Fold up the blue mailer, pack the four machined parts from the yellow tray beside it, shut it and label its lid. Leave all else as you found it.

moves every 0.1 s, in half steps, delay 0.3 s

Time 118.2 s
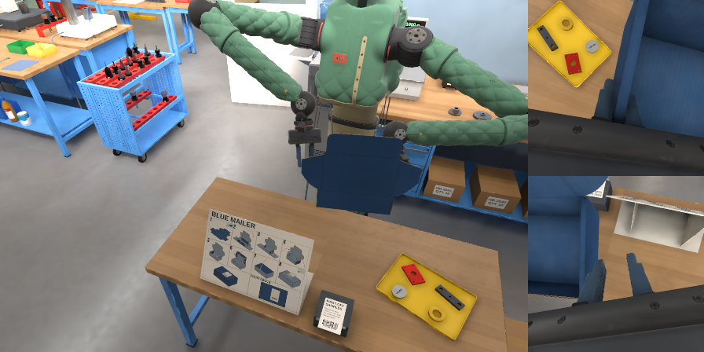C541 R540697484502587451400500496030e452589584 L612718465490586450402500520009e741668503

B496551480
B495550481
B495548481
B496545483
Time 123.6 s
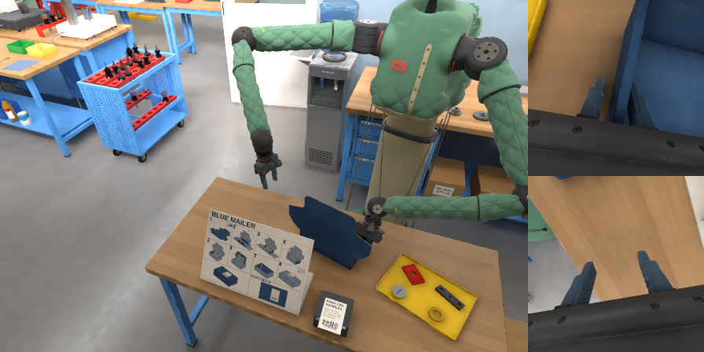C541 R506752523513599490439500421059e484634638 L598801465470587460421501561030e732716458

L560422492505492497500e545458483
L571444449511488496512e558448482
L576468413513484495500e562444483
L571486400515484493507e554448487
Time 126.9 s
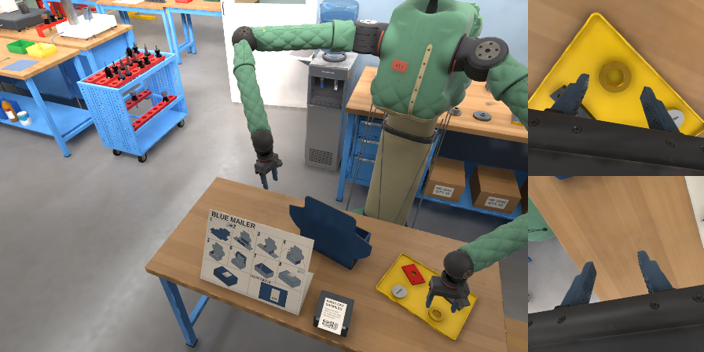C541 R507752523513599490439500421059e484634638 L653794400497599486403500524072e764688451

L500520502
L503512504
hold
hold
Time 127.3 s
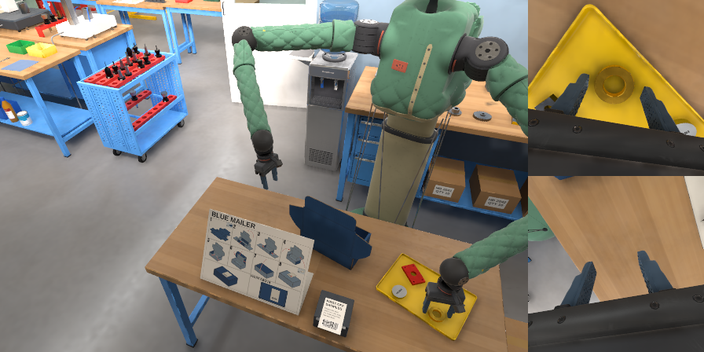C541 R507752523513599491439500421059e484634638 L653803400497599487403500524072e760692452

L500496502500500500460
L500498502500500500460
L500498502500500500460
L500496502500500500460
L500496502500500500490
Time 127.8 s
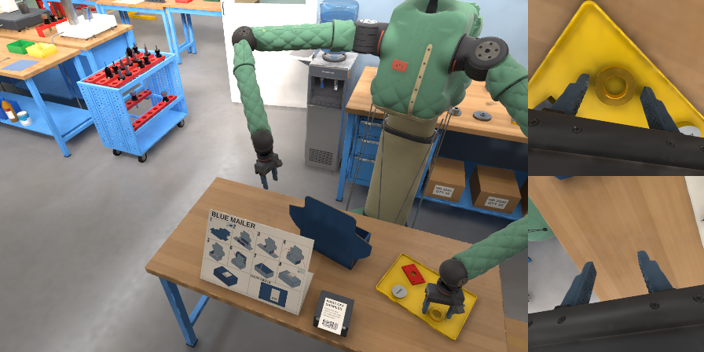C541 R507752523513599490439500421059e484634638 L653805400497599487403500524072e760693452

L500496502500500500490
L500496502500500500490
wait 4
L500466502
L499434506
L495406527498502500500
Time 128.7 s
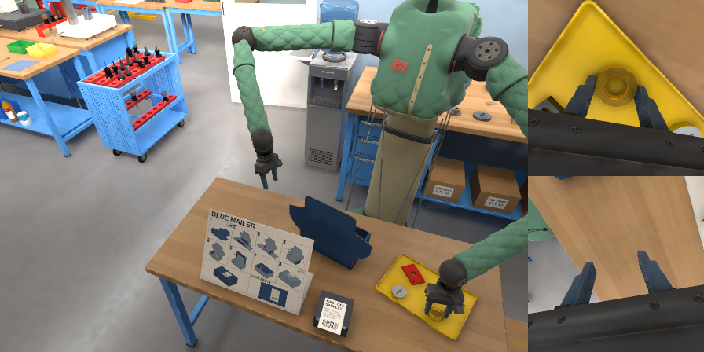C541 R507752523513599491439500421059e484634638 L653805400497599487403500524054e760693452

L490400559500506500500e519466492
L482412590500510500500e513472493
L469430608500512500500e501488496
L457448617502512500500e485504495
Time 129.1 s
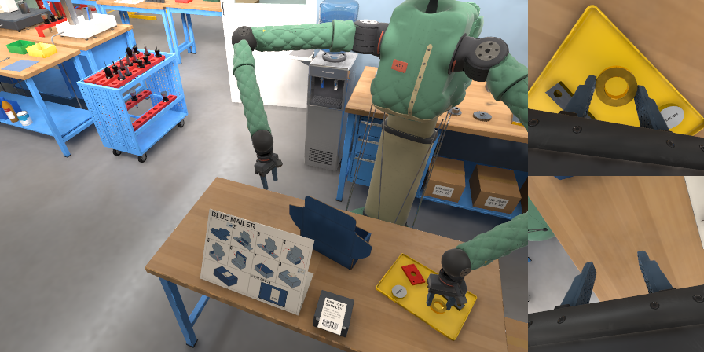C541 R507752523513599491439500421059e484634638 L652791404496599486403500525054e764689452

L444454618502514500500e465514491
L431464614502514500500e449524488
L420474608500514500500e430532486
L409482602500514500500e413540485
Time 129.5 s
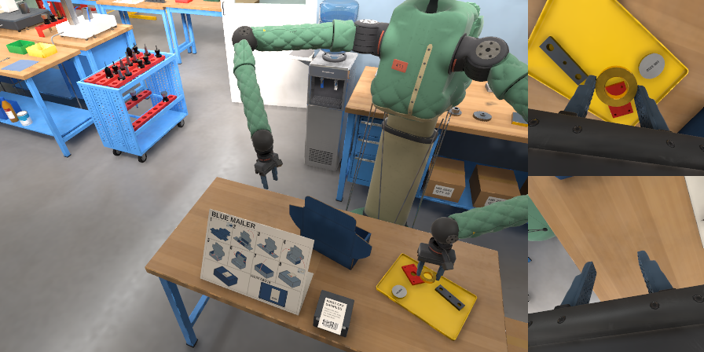C541 R507752523513599490439500421059e484634638 L645777425495599487405500533054e768684451

L404488599500514500500e401544486
L401492594500512500500e394546489
L398494590500512500500e386546493
L396496591500512500500e379544496
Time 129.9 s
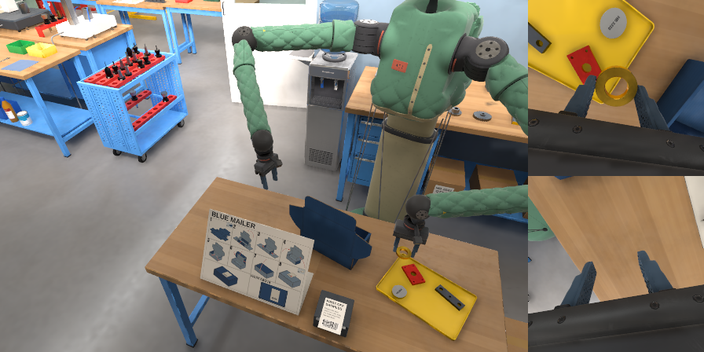C541 R507752523513599491439500421059e484634638 L628773447494599487409500542054e757689449

L398498588500514500500e380542502
L399496586500512502500e379536506
L399496586500512502500
L399502586500512500500
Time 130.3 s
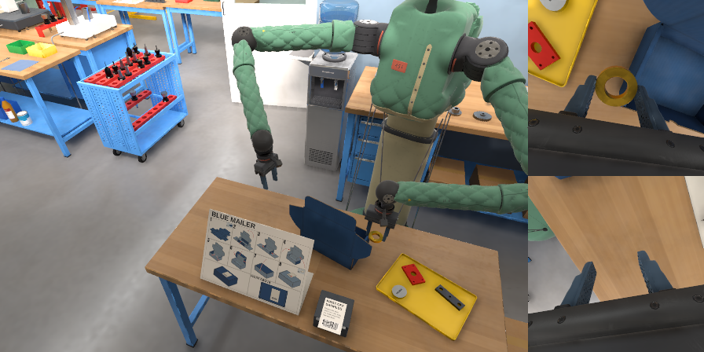C541 R507752523513599490439500421059e484634638 L606773466493599488413501550054e735698448

L407514582500512500500e382534524
L428550566500510502500e406538531
L455590540500506502500e440546537
L483612518e469550537
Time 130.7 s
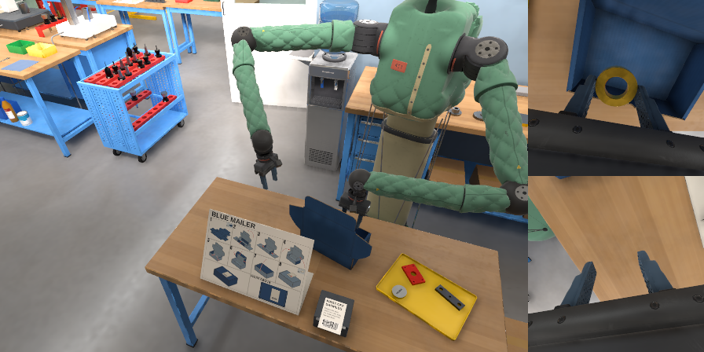C541 R506752523513599490439500421059e484634638 L584773484492599489418500558054e711705450

L499610504e482546534
L506588499e489534527
L506560499
L504534499
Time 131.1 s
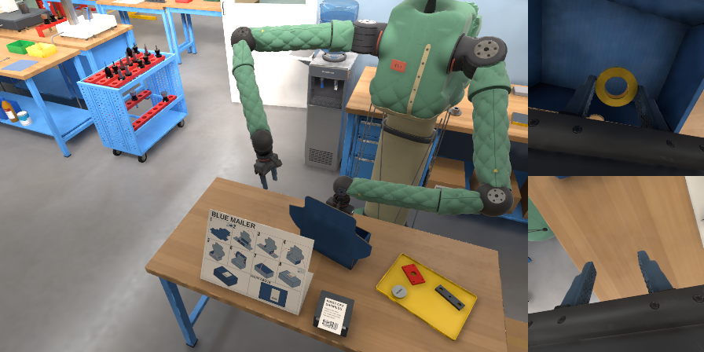C541 R506752523513599490439500421059e484634638 L575792492492599489420500561054e698714457

L504516499500500500511
hold
L504500499
hold
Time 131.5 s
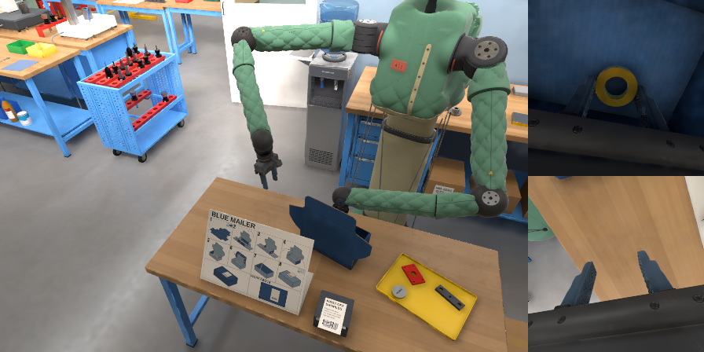C541 R507752523513599490439500421059e484634638 L575804492491599489420500561054e698719461

hold
hold
hold
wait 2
L504498501
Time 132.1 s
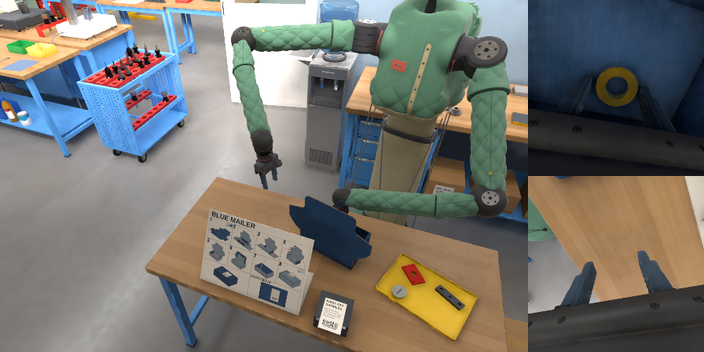C541 R506752523513599490439500421059e484634638 L576805491492599489420500561065e698719461

hold
L504498499
L504496499
hold
L502492502
L502470502
L502440500
L504404499e495466475
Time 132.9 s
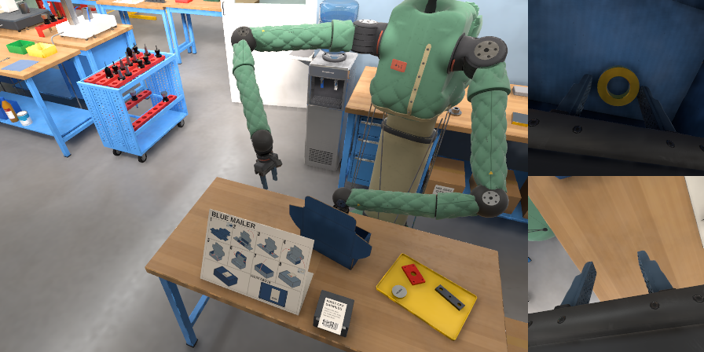C541 R506752523513599490439500421059e484634638 L576805491492599489420500561065e698719461

L507386496e498456470
L527386484500492500500e516456468
L552402467500482500500e543462471
L581432447500472500500e572470475
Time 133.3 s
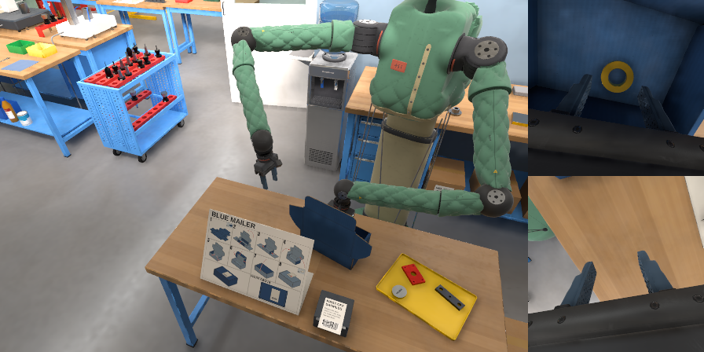C541 R506752523513599490439500421059e484634638 L576790491491599489421500561065e699716458

L599466433500466500503e591478484
L609488425500462500500e602482489
L611494422500460500500e603482495
L608498427500462500500e598480500
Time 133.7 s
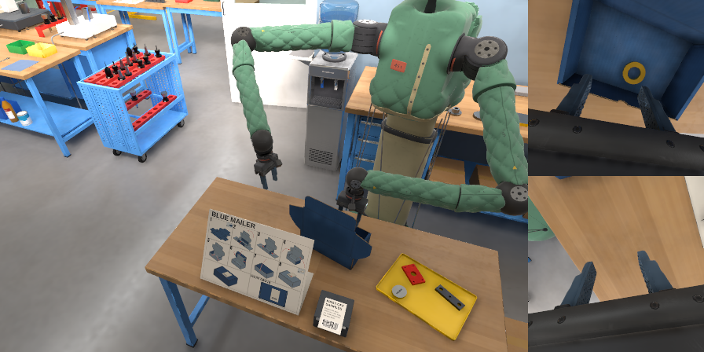C541 R506752523513599490439500421059e484634638 L588773483493599488413500549065e709707451

L609502425500462498500e597478503
L611506424500462498500e595476507
L609510425500462500503e590476510
L607516425500462500500e586476513
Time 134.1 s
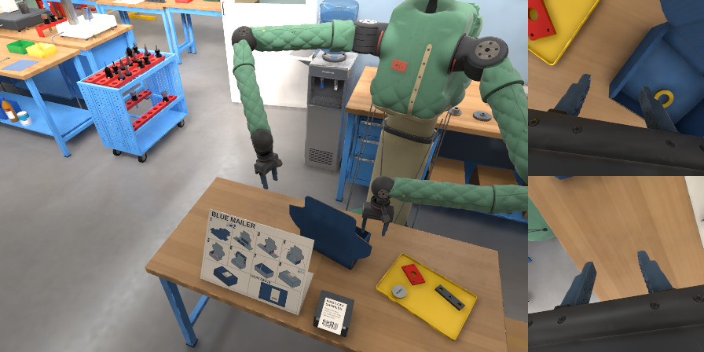C541 R507752523513599490439500421059e484634638 L610772467496599486403499522068e733703450

L608524427500462500504e579478515
L592538438500466500500e560486516
L575554450500472500500e540500516
L545560468500484500500e513514512
